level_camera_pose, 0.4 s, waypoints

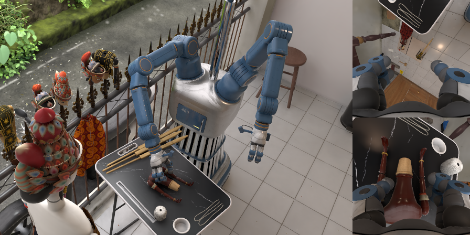R 98 1332 1020, 45 72 -52, -50 -28 -82, 59, tips 0 -43 116, 16 38 117, -14 40 117. L 457 1109 992, -9 91 -41, 18 42 89, 70, tips 0 47 116, 15 -46 118, -15 -45 118. Camera 2086, 8 68 73, 99 -11 0
R524833505545572448450472418059t500500500i500500500m500500500 L614777498491591459518542589070t500500500i500500500m500500500

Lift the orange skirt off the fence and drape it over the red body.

R520821508544578455459474413072t500494499i500508500m499507500 L614777498491591459518542589072t500501500i500499500m500499500
